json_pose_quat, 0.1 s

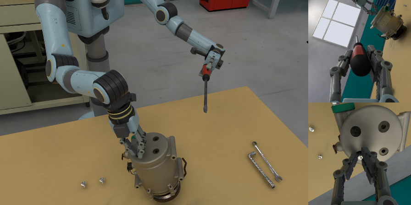R 592 -547 229, 27 4 -96, 89 37 26, 9. L 639 -84 253, 12 -98 14, -22 -17 -96, 30. Camera 851 -938 824, -35 67 -65, 88 47 1
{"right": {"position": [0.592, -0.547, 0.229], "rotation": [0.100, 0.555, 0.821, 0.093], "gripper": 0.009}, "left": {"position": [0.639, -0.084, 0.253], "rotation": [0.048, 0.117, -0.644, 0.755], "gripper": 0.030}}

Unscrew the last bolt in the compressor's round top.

{"right": {"position": [0.594, -0.546, 0.230], "rotation": [0.126, 0.309, 0.940, 0.063], "gripper": 0.006}, "left": {"position": [0.638, -0.083, 0.254], "rotation": [0.048, 0.116, -0.643, 0.756], "gripper": 0.001}}
